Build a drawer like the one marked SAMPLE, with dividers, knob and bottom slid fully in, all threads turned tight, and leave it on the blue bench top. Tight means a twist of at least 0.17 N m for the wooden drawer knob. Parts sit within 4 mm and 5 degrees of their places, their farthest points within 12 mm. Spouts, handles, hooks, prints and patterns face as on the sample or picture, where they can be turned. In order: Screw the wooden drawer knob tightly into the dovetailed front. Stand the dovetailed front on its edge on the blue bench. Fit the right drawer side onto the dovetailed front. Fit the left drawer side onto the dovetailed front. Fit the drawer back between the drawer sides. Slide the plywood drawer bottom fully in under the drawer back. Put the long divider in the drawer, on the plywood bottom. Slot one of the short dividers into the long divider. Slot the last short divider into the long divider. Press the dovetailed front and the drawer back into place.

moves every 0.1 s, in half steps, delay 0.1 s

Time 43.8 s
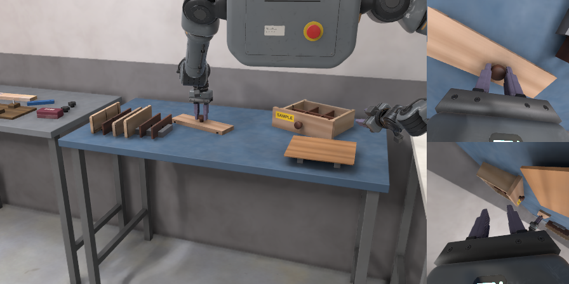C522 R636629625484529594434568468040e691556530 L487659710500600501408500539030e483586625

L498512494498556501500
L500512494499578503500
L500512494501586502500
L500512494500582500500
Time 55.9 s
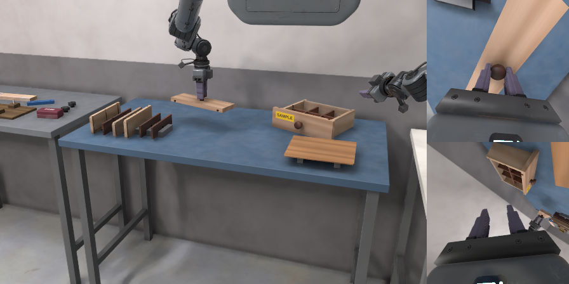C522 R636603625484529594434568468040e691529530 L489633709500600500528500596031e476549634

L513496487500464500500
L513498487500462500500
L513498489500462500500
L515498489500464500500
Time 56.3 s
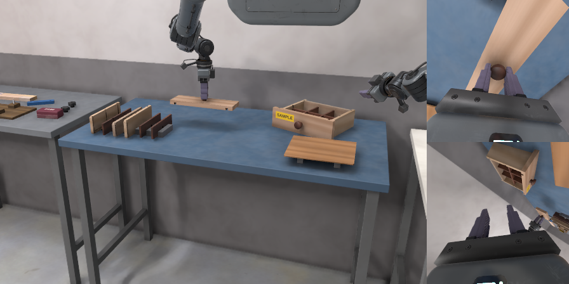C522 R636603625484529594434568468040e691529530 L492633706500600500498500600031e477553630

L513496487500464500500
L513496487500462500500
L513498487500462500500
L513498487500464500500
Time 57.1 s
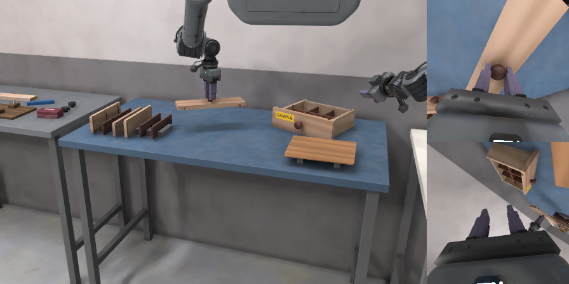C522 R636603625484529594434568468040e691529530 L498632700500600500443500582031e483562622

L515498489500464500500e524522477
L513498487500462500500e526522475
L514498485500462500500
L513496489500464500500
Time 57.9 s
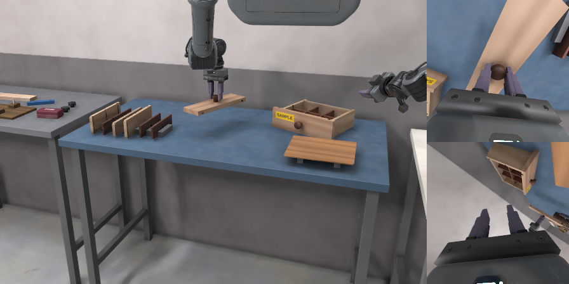C522 R636603625484529594434568468040e691529530 L504631695500600500407500537031e492570612

L513496489500462500500
L515498487500462500500
L515498487500464500500
L513496489500464500500
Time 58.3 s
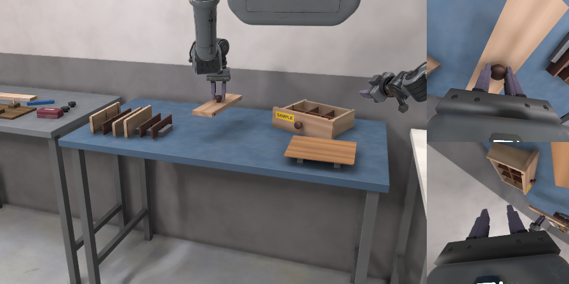C522 R636603625484529594434568468040e691529530 L507631692500600500400500509031e496573607

L513496489500462500500
L513496487500462500500
L513498487500464500500
L513498489500464500500
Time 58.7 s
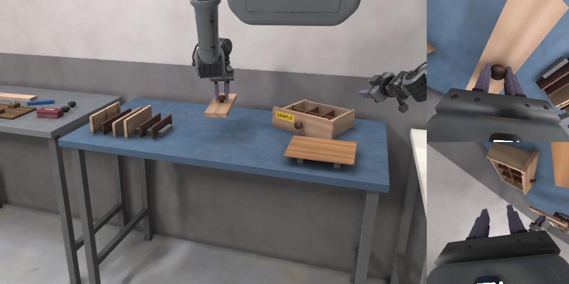C522 R636603625484529594434568468040e691529530 L510630689500600500402500479031e498575603

L513496487500464500500
L515496487500464500500
L515498487500462500500
L513498487500462500500
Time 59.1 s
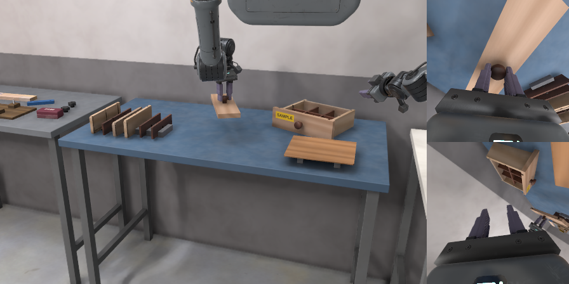C522 R636603625484529594434568468040e691529530 L513630686500600500412500452031e499576599

L513496487500464500500
L513496489500464500500
L513496489500464500500
L513498487500462500500
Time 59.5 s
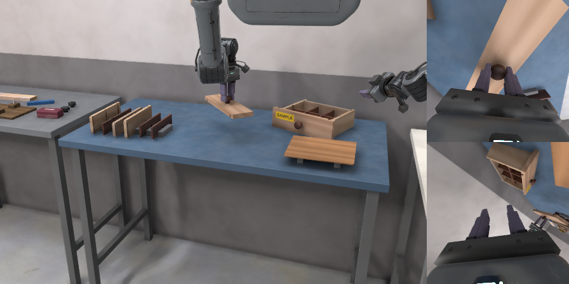C522 R636603625484529594434568468040e691529530 L516629683500600500430500429031e500577595

L515498487500462500500
R500500500502500499500 L515496487498464501500
R490504503 L513496487500464500500
R475510508503498495500 L511496490500462500500
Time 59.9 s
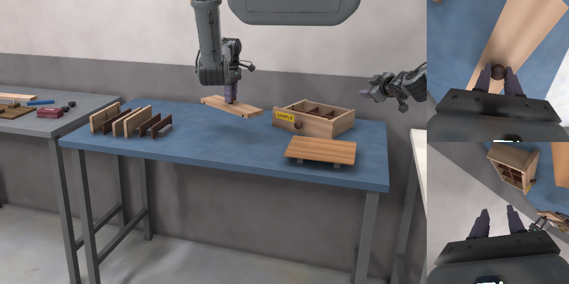C522 R636603625484529595434568468040e690531530 L519629681500600499453500412031e500578592

R452518515505494490500 L511498488500462500500
R434526523508492487500 L513496487500464500500
R419534528512490484500 L513496487500464500500
R407538532513488481500 L513496487500462500500
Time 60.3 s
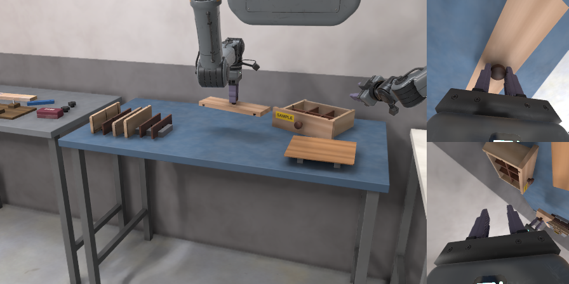C522 R624607629482525595441575469040e682545531 L522628678500600500481500402031e499579590

R404538533513490481500 L513496487500464500500
R404538533513490481500e434576530 L513498487500464500500
R403538531512490479500e431568535 L513498487500462500500
R405536533514490479500e425564535 L513496489500462500500
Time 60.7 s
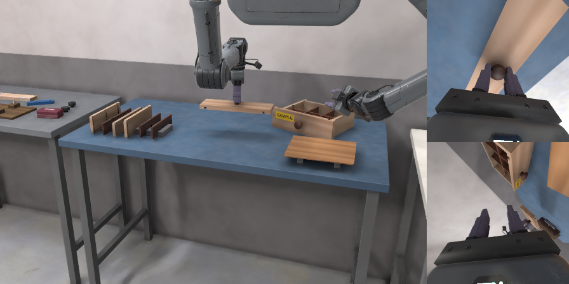C522 R603616636477518596456586473040e667562537 L525628675500600500510500401031e499579588

R405538531513490481500e421558536 L513496489498464501500
R404538533513492481500e418552539 L513498487498464501500
R404538533515492481500 L513496489501462502500
R405538533515492481500 L513498487501464502500
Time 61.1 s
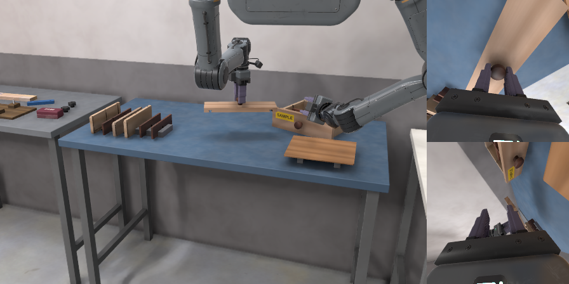C522 R581625644473512596472594481040e648574545 L528628672500600499539499408031e498580587

R405538531515492481500 L513500487500468500500
R407538532515494481500 L511504490500472500500
R417534535513494481500 L506510494500478500500
R428526538511494482500 L503514497500486500500
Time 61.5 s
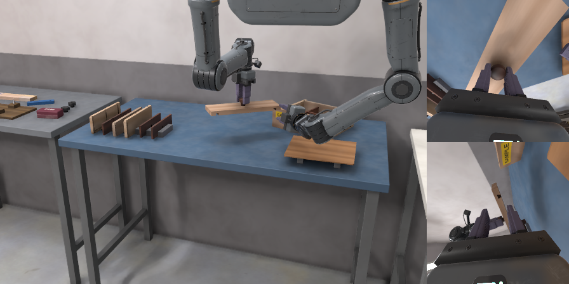C522 R560633651469504595487599492040e625581555 L531628670500600499560500420031e497580587

R449518537510496484500 L504512499
R467510534509496489500 L502510499
R483504526506496492500
R493500517503498495500 L500500500
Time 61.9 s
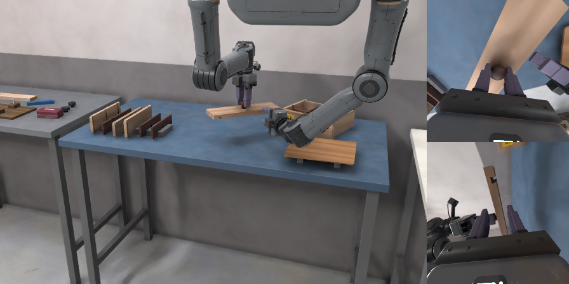C522 R550636659466500594498600499040e613580562 L531631669500600499563500422031e497580586

R498502507501500497500
hold
R500500500
hold
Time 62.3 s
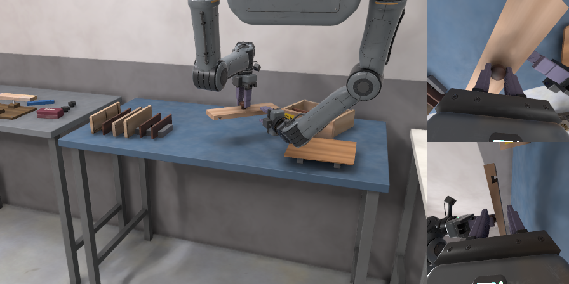C522 R549636661466500594500600500040e611580563 L531631669500600499563500422031e497580586

hold
R496500508
R493500517
R488498529
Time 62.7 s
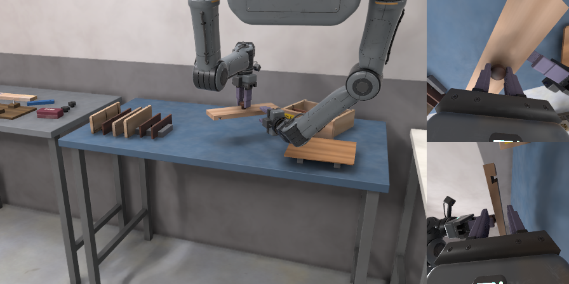C522 R548636663466500594500600500040e610580564 L531631669500600499563500422031e497580586

R486500536
R487500532498502501500
R492500520
R496500508
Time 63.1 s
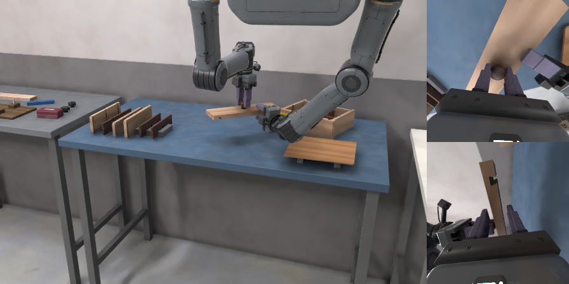C522 R546636669466500594499600500040e604578568 L531631669500600499563500422031e497580586

hold
hold
R502500499500500500460
hold
R500500500
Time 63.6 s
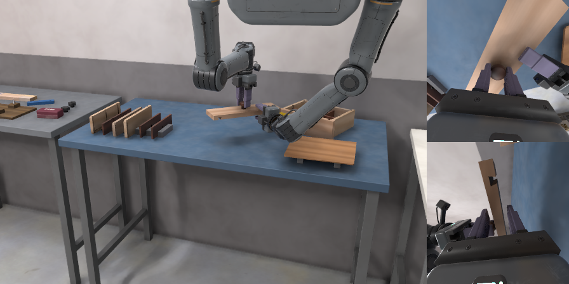C522 R546636669466500594499600500040e604578568 L531631669500600499563500422031e497580586

hold
hold
hold
hold
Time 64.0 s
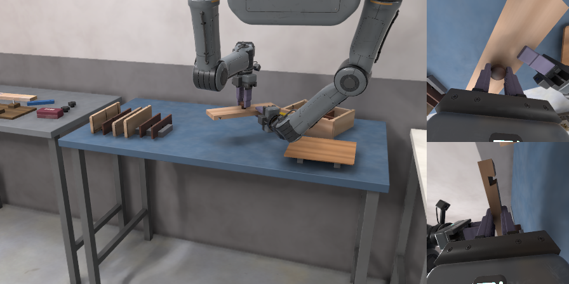C522 R546636669466500594500600499018e604578568 L531631669500600499563500422031e497580586

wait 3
L500500500500498500514
hold
L500500500500500500500
hold
hold
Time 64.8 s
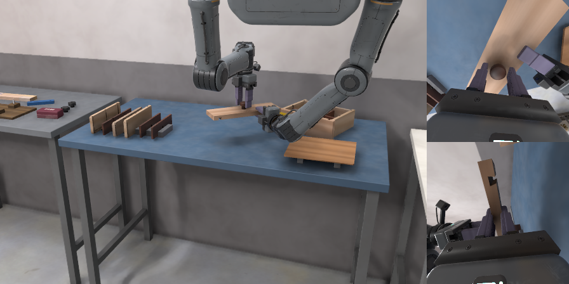C522 R546636669466501594500600499018e604578568 L531631669500600499563500422045e497580586

hold
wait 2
L500490500
L498480501500504500500
L490474501500510500500
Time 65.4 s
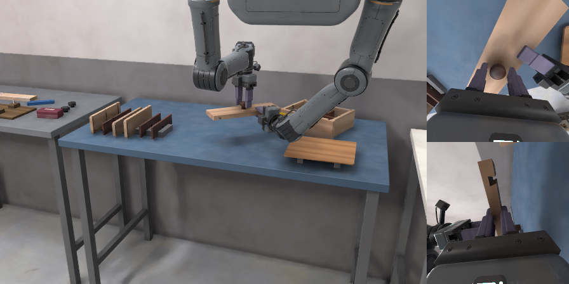C522 R546636669466501594500600499018e604578568 L531629669500600499563500422045e497580586

L480472502500516500488
L467478502500524500500e496502489
L459486503500526500500
R500500500e496496514 L473494500500518500500
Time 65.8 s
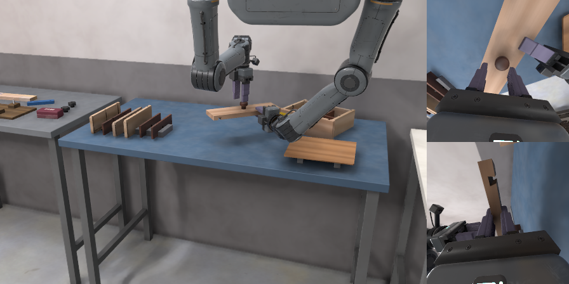C522 R546636669466501594500600499018e604578568 L525624670500600500551500414045e496580585

Re495494523 L492498501
Re492492521
Re491492518
Re488492516
